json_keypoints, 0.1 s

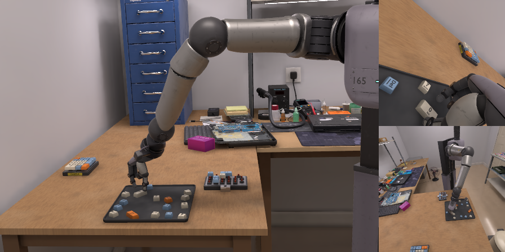R 359 -554 34, 0 0 -100, 7 -100 0, 18, tips 13 18 105, 13 61 106, 5 36 62, -8 34 55. Base. Camera 1040 461 464, -64 -74 -21, -75 66 -5
{"arm": {"points": [359.6, -554.3, 154.3, 357.7, -535.7, 34.3, 360.5, -573.3, 34.3], "thumb": [12.7, 18.2, 104.8], "index": [13.1, 60.6, 105.7], "middle": [4.8, 36.5, 62.4], "ring": [-8.3, 33.8, 55.0]}, "base": [0.0, 0.0, 0.000]}

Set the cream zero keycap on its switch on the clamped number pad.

{"arm": {"points": [359.2, -554.7, 151.3, 357.5, -537.3, 31.3, 360.0, -572.4, 31.3], "thumb": [12.7, 21.2, 104.7], "index": [13.1, 57.4, 105.7], "middle": [4.7, 36.5, 62.6], "ring": [-8.3, 33.8, 55.1]}, "base": [0.1, 0.1, 0.000]}
